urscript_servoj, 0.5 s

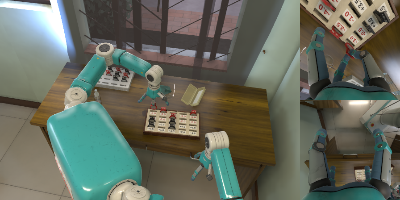R joints 75 71 -42 119 103 -108 -23, 397 -277 181, 0 0 -100, 0 100 0, 126, tips 0 -73 123, 72 0 123, 0 72 123, -72 0 123. L joints 87 61 -71 110 -85 88 -62, 448 212 96, 0 0 -100, -63 -78 0, 0, tips 0 7 123, 76 0 121, 0 -6 123, -80 0 120. Torso joints 303. Base. Camera -80 -592 1197, 35 56 -75, 85 -53 0
servoj([1.3030, 1.2372, -0.7277, 2.0817, 1.7907, -1.8779, -0.4040]) # right
rq_move(0) # right
set_thumb([0.000, -0.073, 0.123]) # right
set_index([0.072, 0.000, 0.123]) # right
set_middle([0.000, 0.072, 0.123]) # right
set_ring([-0.072, 0.000, 0.123]) # right
servoj([1.5151, 1.0690, -1.2425, 1.9220, -1.4759, 1.5423, -1.0761]) # left
rq_move(255) # left
set_thumb([0.000, 0.007, 0.123]) # left
set_index([0.076, 0.000, 0.121]) # left
set_middle([0.000, -0.006, 0.123]) # left
set_ring([-0.080, 0.000, 0.120]) # left
set_torso([0.303])
set_base([0.000, 0.000, 0.0000])

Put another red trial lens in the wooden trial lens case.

servoj([1.4950, 1.0602, -1.2527, 1.9254, -1.4996, 1.5253, -1.0706]) # left
set_thumb([0.000, -0.001, 0.119]) # left
set_index([0.077, 0.000, 0.121]) # left
set_middle([0.000, 0.005, 0.118]) # left
set_ring([-0.084, 0.000, 0.119]) # left
